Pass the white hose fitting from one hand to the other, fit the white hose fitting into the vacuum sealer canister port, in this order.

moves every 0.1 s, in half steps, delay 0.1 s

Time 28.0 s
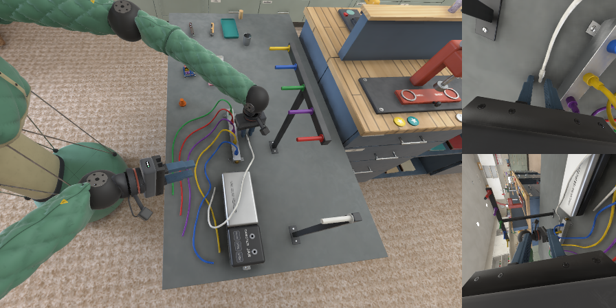C563 R484634306587529539480594473033e364576189 L530686368500600500405500470022e419610428

L494496502
L496496502500500500500
hold
hold
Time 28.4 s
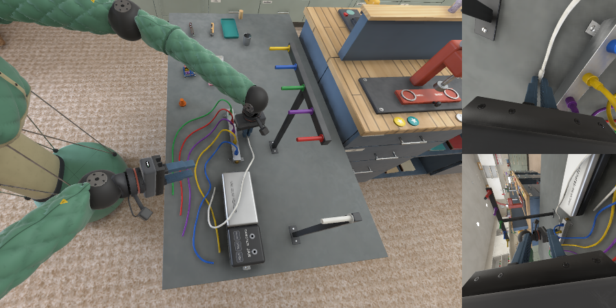C563 R484634306588529539480594473033e364576189 L530686368500600500405500470005e419609428

hold
L494494502
L494488502
L496476502
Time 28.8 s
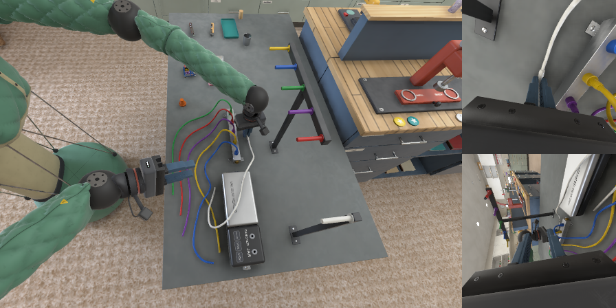C563 R484634306587529539480594473033e364576189 L530685368500600500405500470005e419609429

L498460502
L496458502
L496472502
L496488502
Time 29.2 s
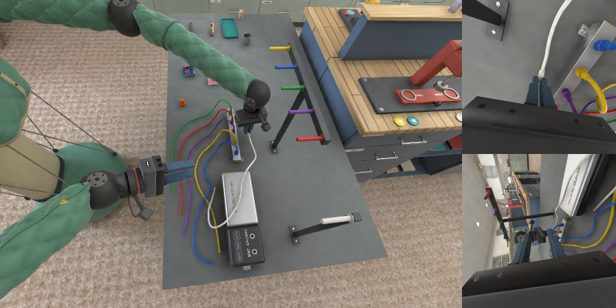C563 R484634306588529539480594473033e364576189 L530679368500600500405500470005e419606430

L496494502
hold
hold
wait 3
L494494502
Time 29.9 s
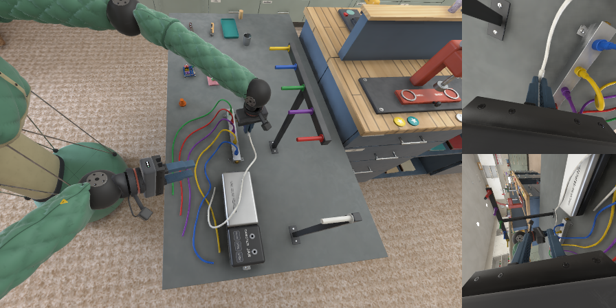C563 R484634306587529539480594473033e364576189 L530678368500600500405500470005e419606430

L492492504e501506470
hold
hold
hold
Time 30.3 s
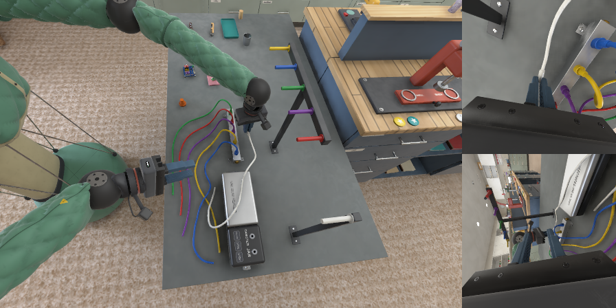C563 R484634306588529539480594473033e364576189 L530678368500600500405500470005e419604431

hold
L496494500
R498496504500498498500 L496486496
R502498512498494496500 L494468488496502500500
R507500518496492494500 L491450478494504500500
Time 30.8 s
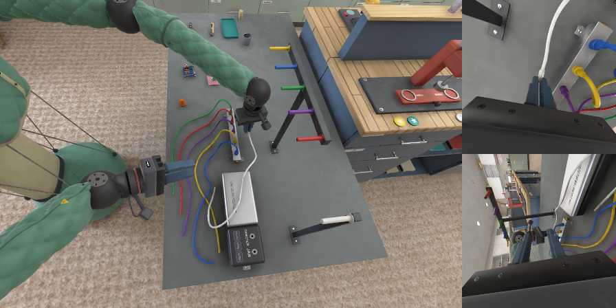C563 R484634307587528540482594473033e365576190 L529675367500600499405500470005e419603430

R511502526496488492500 L487434466492506502500
R513504530494486490500 L479424455488510504500
R515506530494486488500 L462424445484514504500e498478484
R513506530494486488500 L448434445480516505500e500484504
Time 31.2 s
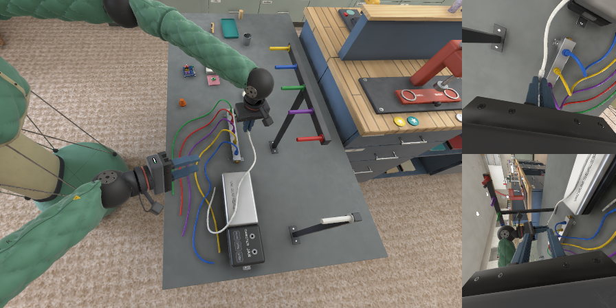C563 R488636313585524547491594467033e371576192 L525661357498600491403496477005e419597432

R515506530494486490500 L438440442474518507500e500496512
R519504533494486490500 L432444436472520507500
R529508535496490492500e557498534 L436452438472522507500
R537508535498494494500e567478546 L446460442474522507500
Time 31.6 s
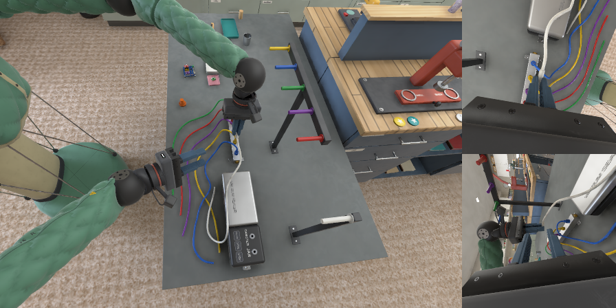C563 R493638319582521554501593463033e378576197 L513650344491596474401489493005e419594440

R543508535e572466554 L459470451476518507500
R541508533e568468556 L469482461482514507500
R529502523 L481490479488508504500
R514498512 L488492490
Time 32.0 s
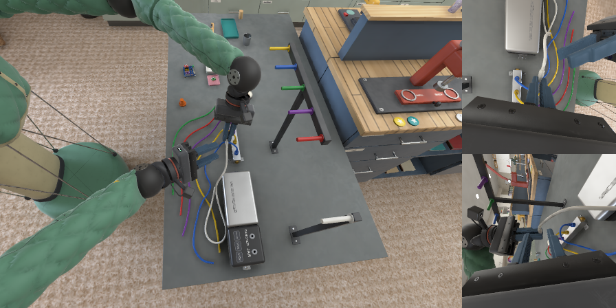C563 R502641326581520555502593463033e390569206 L507646336484592463401485505005e419597440

R502496504 L494492498
R498494502
R498496502
hold
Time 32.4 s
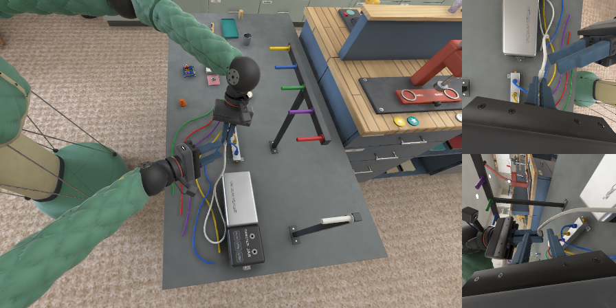C563 R502641326581520555502593463033e391569207 L506645335484591463401485505005e419597440

hold
L496498502
hold
hold
hold
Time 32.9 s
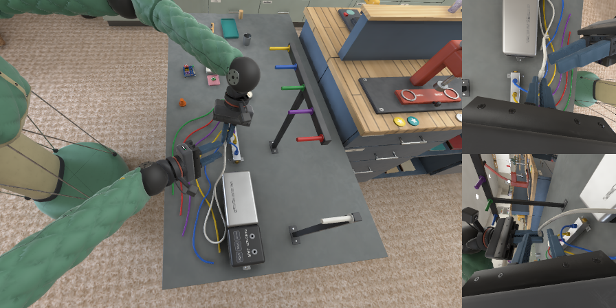C563 R502641326581520554502593463033e391569207 L506646335484591463401485505005e419597440

hold
R500496504
R504496506500500500494
R510498512e529498525
R516500516500500500490e533492529
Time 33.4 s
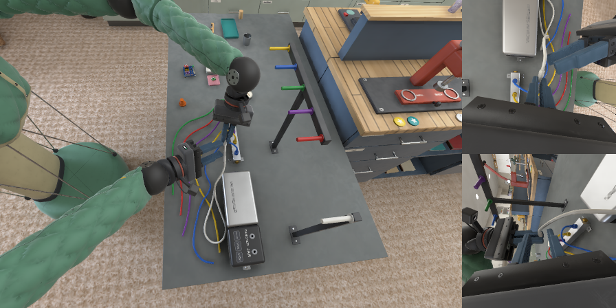C563 R504641327581520555502593463027e392568209 L506646335484591463401485505005e419597440

R521500517e537492535
R518502515e535494533
R512500510e527502523
R504496504500502500500e516506512
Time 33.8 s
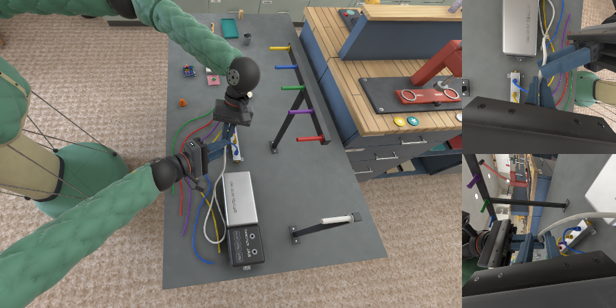C563 R508642330581520555502593463023e397565214 L506646335484591463401485505005e419597440

R500496502e514508510
Re514508510
L498496502
R496496502500500500477
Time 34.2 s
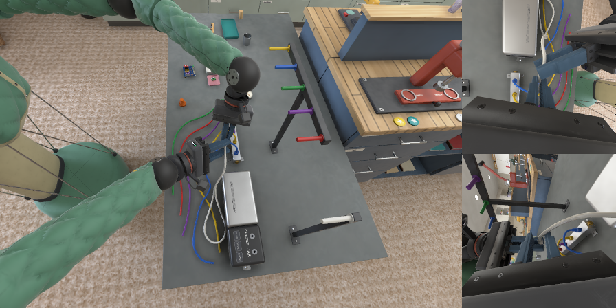C563 R509642330582520554502593463023e398565214 L506645335484591463401485505005e419597440

hold
hold
hold
hold
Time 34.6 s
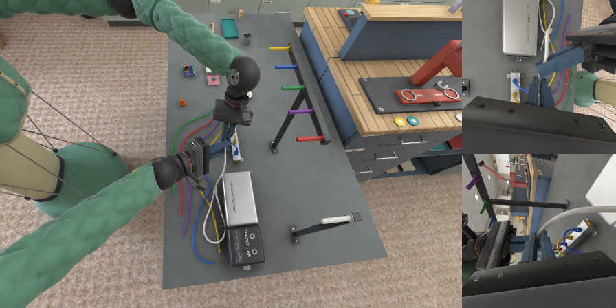C563 R509642330582520554502593463008e398565214 L506645335484591463401485505005e419597440

hold
L496496502500500500520
hold
hold
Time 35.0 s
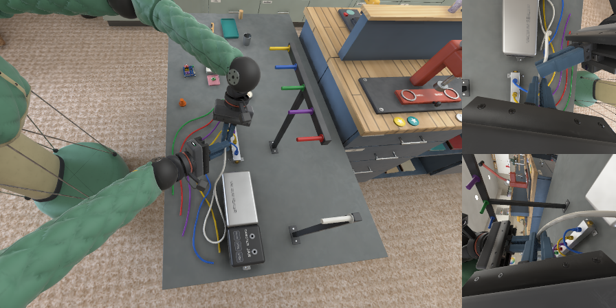C563 R509642330582520554501593463008e397565214 L506645335484591463401485505009e419597440

R498496502
hold
hold
L498496500
hold
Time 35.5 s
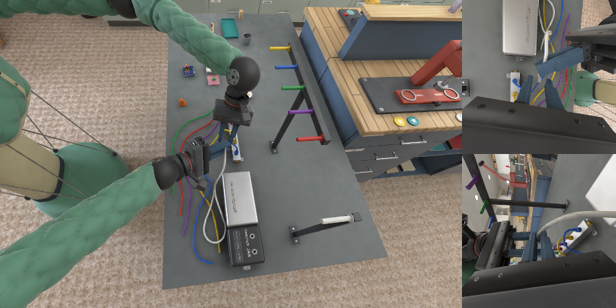C563 R509642330582520554501593463008e398565214 L506645335484591463401485505025e419597440

hold
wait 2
L496494504
L498492510
L499480526
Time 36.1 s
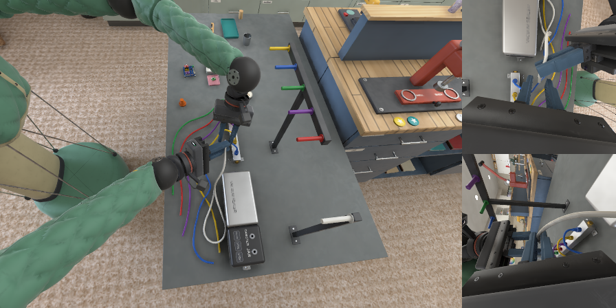C563 R509642330582520554501593463008e398565214 L506645336484591463401485505025e419597441

R498496500498500500500 L495470542
R502498494492500500500 L484466560
R508500484486500498500 L468468575
R515502470478500499500 L454472581
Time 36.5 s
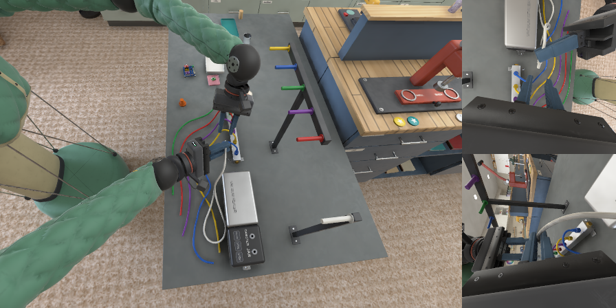C563 R509643329582522553502591460008e398562215 L504640346484591463401485505025e417595454

R521506457470500501500 L444478582e480498585
R527506451464500501500 L438482582e476496587
R527508449462500501500 L438484580
R527508447462502501500 L448486566
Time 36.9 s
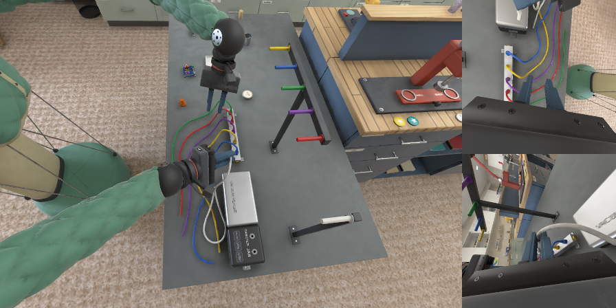C563 R514645320581533548502580440008e397549221 L493636363484591463401485505025e411593476

R527508447462502501500 L461488549
R526508445462502499500 L477492529
R526506445462502499500 L488496512
R526506445462500501500
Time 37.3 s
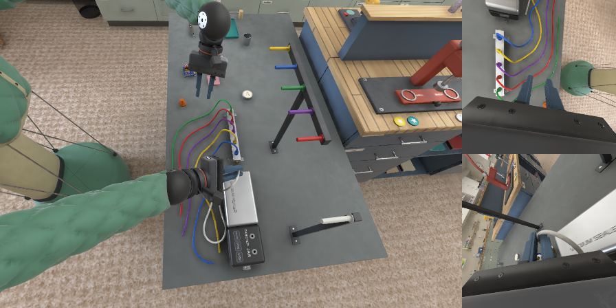C563 R520647308582545537502561421008e400534235 L486634372484591463401485505025e407593484

R527504447462500501500e532462577
R525506447462502501500e534474571 L496496502
R525506447462502499500e536480573
R525506449462502499500e536488573
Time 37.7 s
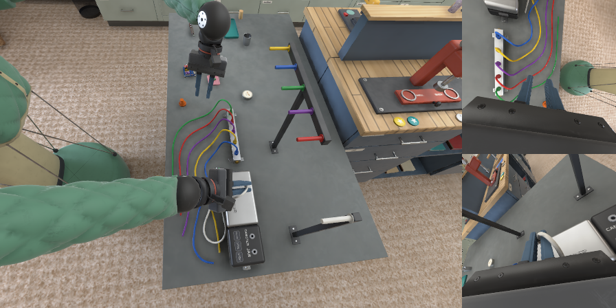C563 R527649296581553523502537407008e403525249 L486634372484591463401485505025e407593484

R525506449462500501500e534500557 L498496502
R525506447464500501500e531514535 L498496502
R523506451468502501500e531524519
R517512462474502499500e530530513
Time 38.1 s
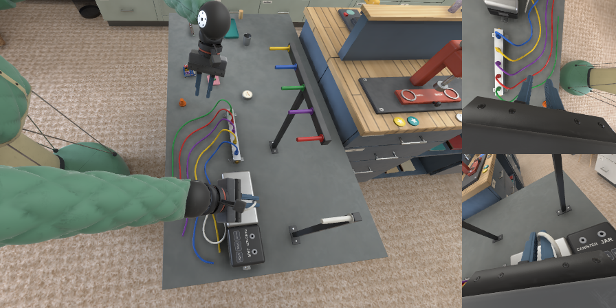C563 R532652285581558508502511401008e406524255 L486634372484591463401485505025e407593484

R509514476482500499500e530532513
R502512490e526530505
R500506498496500500500e522530497
R498500500e518528493
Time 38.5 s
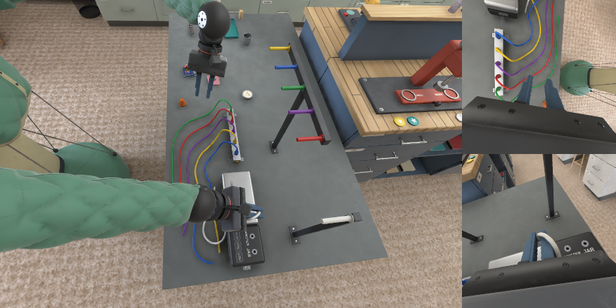C563 R535655280581558502502500400008e408527254 L486634372484591463401485505025e407593484

R498498500e514526494
Re514524494
hold
Re514524496
